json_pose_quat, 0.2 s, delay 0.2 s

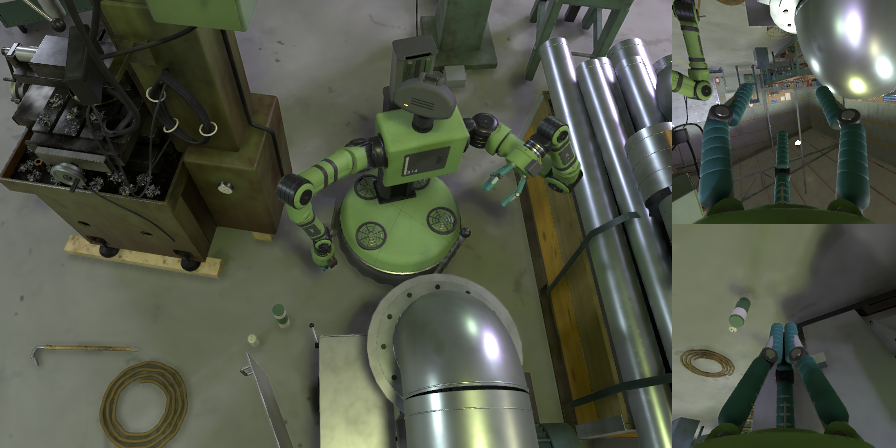R 277 -396 450, 7 -2 -100, 4 100 -1, 3. L 395 85 1010, 42 -79 -46, 76 58 -30, 74. Camera 1004 -455 2234, -45 7 -89, 21 98 -3
{"right": {"position": [0.277, -0.396, 0.450], "rotation": [0.035, 0.017, 0.999, -0.007], "gripper": 0.003}, "left": {"position": [0.395, 0.085, 1.010], "rotation": [0.394, 0.307, 0.796, -0.342], "gripper": 0.074}}

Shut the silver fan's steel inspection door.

{"right": {"position": [0.277, -0.396, 0.408], "rotation": [0.034, 0.017, 0.999, -0.007], "gripper": 0.007}, "left": {"position": [0.395, 0.085, 0.968]}}
